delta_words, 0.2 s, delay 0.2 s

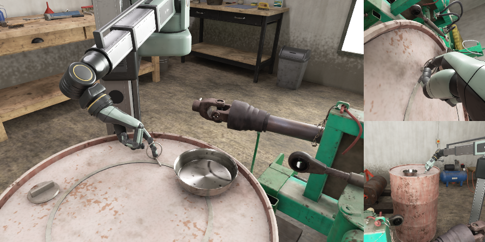R -128 428 558, 10 87 -48, 99 -2 17, 0, tips 33 78 94, 28 111 121, 5 40 64, -10 38 59. Camera 1313, 1 50 87, 100 -1 0

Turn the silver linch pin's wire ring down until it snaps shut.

R right 2 up 1 near 5 tipaway 17 tipleft 9t500501500i503498501m500499500r500500500
